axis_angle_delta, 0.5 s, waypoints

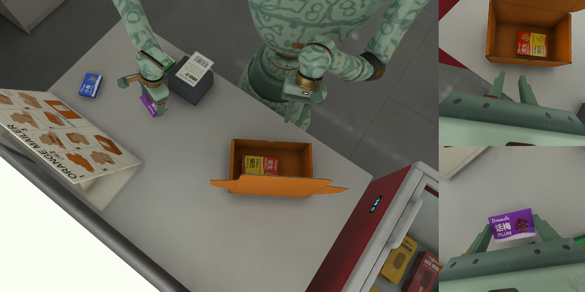R 374 -449 60, 15 -15 -98, -74 -67 0, 84. L 404 -6 124, 50 -5 -86, -8 -100 1, 30. Base. Camera 795 -188 970, -31 -3 -95, -13 99 1

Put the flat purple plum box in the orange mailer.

right position: 3.7 10.8 2.9; rotation: 0.00 0.00 1.00 33.2; gripper: 8.3
left position: 0.0 0.0 0.0; rotation: 0.46 -0.85 0.28 0.2
base: 0.0 0.0 0.0
